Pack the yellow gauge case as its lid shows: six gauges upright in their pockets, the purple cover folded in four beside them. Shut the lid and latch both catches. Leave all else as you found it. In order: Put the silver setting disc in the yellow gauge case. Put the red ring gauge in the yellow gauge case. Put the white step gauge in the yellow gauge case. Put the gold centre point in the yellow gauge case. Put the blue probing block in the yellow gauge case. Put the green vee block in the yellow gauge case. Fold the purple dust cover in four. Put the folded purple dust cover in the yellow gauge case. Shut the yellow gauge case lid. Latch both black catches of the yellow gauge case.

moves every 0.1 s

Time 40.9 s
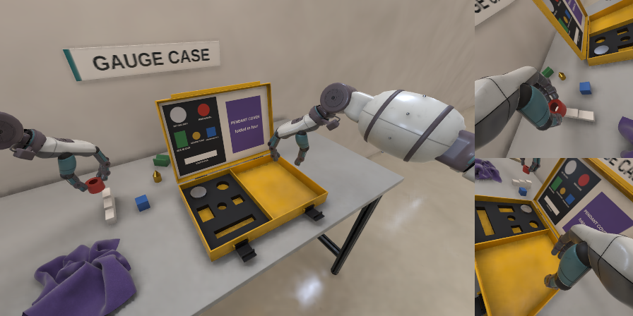C535 R544602399500600500410500543055t522520653i530596654m506596654e634560300 L391604370499600501456500410037t521472653i533415654m509414654e333532243 E500535

L557499497e508492522
L557499497
L558500497
L557499498
L557500499500500500500e517488534
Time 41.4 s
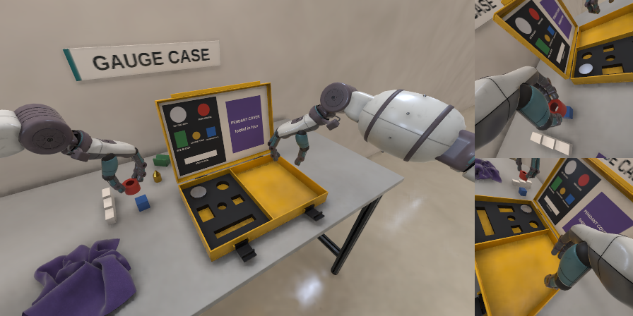C535 R544602399500600500410500543055t522520653i530596654m506596654e634560300 L420604368500600500456500410037t521472653i533415654m509414654e338525256 E500535

L557500503e519490537
L557501506
L556501512500501500500
L555503515500502500500
L554504520e533493545
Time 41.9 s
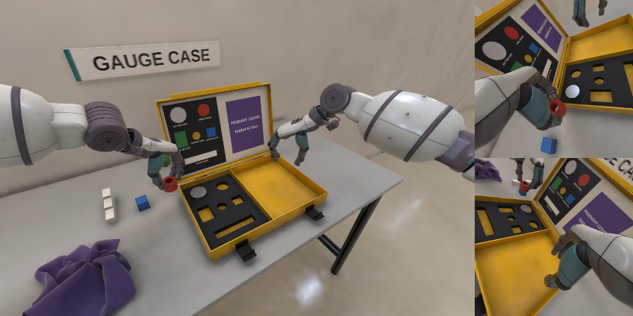C535 R544602399500600500410500543055t522520653i530596654m506596654e634560300 L448605374499600500454499411037t521472653i533415654m509414654e351519277 E500535

L552504523501502499500
L551504525501502499500
L551504526501502500500
L551504526501502500500e543499540
L551504526501503500500e541503536
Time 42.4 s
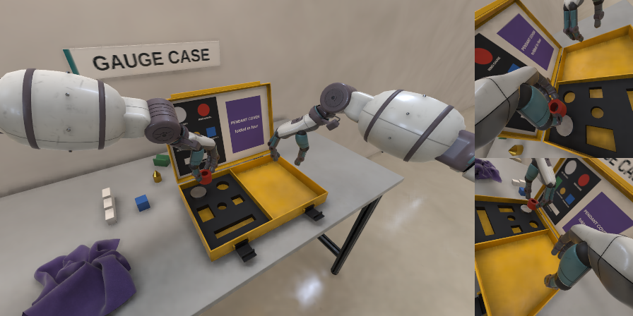C535 R544602399500600500410500543055t522520653i530596654m506596654e633560300 L475608387499600500451499413037t521472653i533415654m509414654e371517299 E500535

L543507522
L532512516
L517519509501501499500
L506522504
L499518502
